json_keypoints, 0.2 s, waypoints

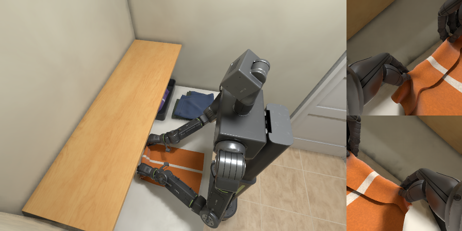R 521 6 68, 53 15 -83, 83 8 55, 1, tips 15 36 103, 19 49 106, 6 48 106, -11 41 103, -23 42 92. L 508 161 68, 53 -16 -83, -83 9 -55, 0, tips 16 -35 103, 18 -49 107, 2 -45 106, -10 -39 102, -23 -40 91. Base. Camera 197 485 1134, 16 -57 -81, -97 -24 -3
{"right": {"points": [456.7, -11.6, 167.6, 511.9, 5.6, 62.0, 529.1, 7.2, 73.2], "thumb": [14.7, 35.5, 102.5], "index": [18.9, 49.4, 106.1], "middle": [6.2, 48.0, 106.1], "ring": [-10.7, 40.6, 102.7], "little": [-22.8, 41.6, 91.6]}, "left": {"points": [444.6, 180.7, 167.9, 499.7, 161.9, 62.5, 516.3, 160.0, 73.4], "thumb": [15.7, -35.4, 103.3], "index": [18.2, -49.5, 107.4], "middle": [1.6, -45.1, 106.2], "ring": [-10.2, -38.6, 102.4], "little": [-23.4, -39.7, 91.2]}, "base": [0.0, 0.0, 0.000]}

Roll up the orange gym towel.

{"right": {"points": [402.2, -13.8, 152.2, 480.5, 6.0, 62.9, 494.3, 6.8, 77.3], "thumb": [19.3, 69.9, 78.9], "index": [15.5, 23.3, 92.6], "middle": [4.3, 34.6, 98.9], "ring": [-10.6, 40.4, 102.6], "little": [-22.6, 41.6, 91.6]}, "left": {"points": [392.3, 182.5, 152.4, 469.9, 161.7, 62.8, 483.8, 160.7, 77.2], "thumb": [19.5, -72.3, 78.4], "index": [14.9, -17.6, 91.2], "middle": [4.5, -31.4, 98.7], "ring": [-10.1, -39.0, 102.5], "little": [-23.3, -39.7, 91.2]}, "base": [-0.2, -0.1, 0.000]}
